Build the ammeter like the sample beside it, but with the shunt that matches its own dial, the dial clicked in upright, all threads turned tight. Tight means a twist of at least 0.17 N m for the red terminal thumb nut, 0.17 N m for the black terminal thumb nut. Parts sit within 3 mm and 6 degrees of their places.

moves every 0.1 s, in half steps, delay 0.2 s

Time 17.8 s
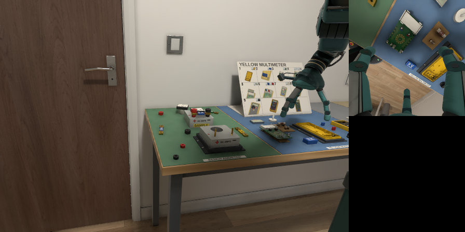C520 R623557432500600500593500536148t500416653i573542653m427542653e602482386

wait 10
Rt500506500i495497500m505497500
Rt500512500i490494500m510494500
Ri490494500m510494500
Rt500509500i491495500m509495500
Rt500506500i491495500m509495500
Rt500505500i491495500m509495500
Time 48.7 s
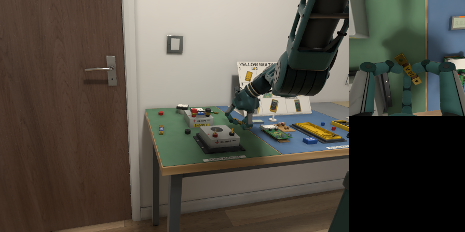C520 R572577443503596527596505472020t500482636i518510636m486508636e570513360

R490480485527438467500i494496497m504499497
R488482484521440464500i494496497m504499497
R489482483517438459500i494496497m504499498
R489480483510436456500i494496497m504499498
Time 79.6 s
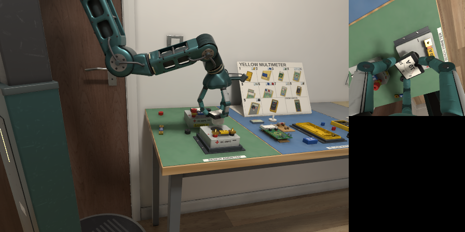C520 R543558428510600501434508426059t500463652i533519652m466520652e460515416

R499506493499504511500i470485487m530481486
Ri470485487m530481486
Ri470485487m530481486
Ri470485487m530481486
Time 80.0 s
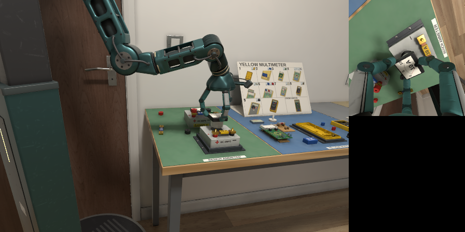C520 R543560425500600500426500432059t500463652i533519652m466520652e465513416

Ri470485487m530481486
R500504500i470485487m530481486
R502508501i470485487m530481486
R504510502501500503500i470486487m530481486
R503510504i470486487m530480486
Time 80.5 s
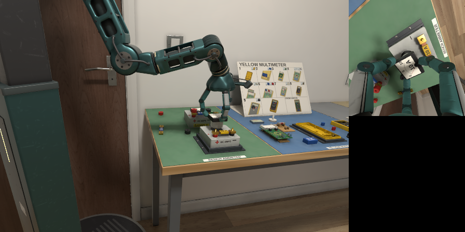C520 R543561425500600500427500432059t500463652i533519652m466520652e465513416

R503512504i470486487m530480486
R502512501i470486487m530480486
R500510500i470486487m530480486
R500510500i470486487m530480486
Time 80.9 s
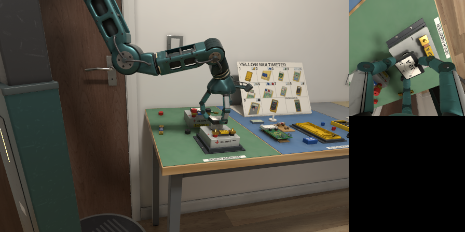C520 R544563426499600500427499432059t500463652i533519652m466520652e466513416

R500510500i470486487m530480486
R500510500i470486487m530480486
R500510500i470486487m530480486
R498512499i470486487m530480486
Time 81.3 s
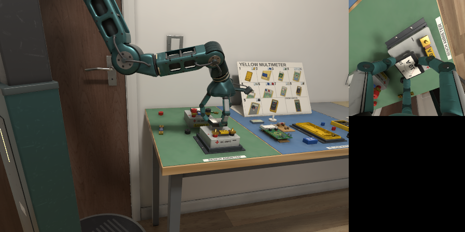C520 R544565426499600500427500432059t500463652i533519652m466520652e465513416

R498512499i470486487m530480486
R500510500i470486487m530480486
R500510500i470486487m530480486
R502510501i470486487m530480486
